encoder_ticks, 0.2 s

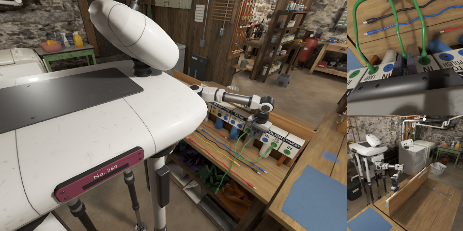R joints -31 96 85 97 89 92 111, 767 -160 1003, 12 0 -99, -6 100 -1, 11. Torso joints 668. Base. Camera -38 -396 1625, 52 62 -59, 79 -62 4
1696,3145,3013,3147,3064,3090,3310,11,668,0,0,2048

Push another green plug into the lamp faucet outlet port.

1699,3145,3018,3132,3084,3076,3322,0,668,0,0,2048
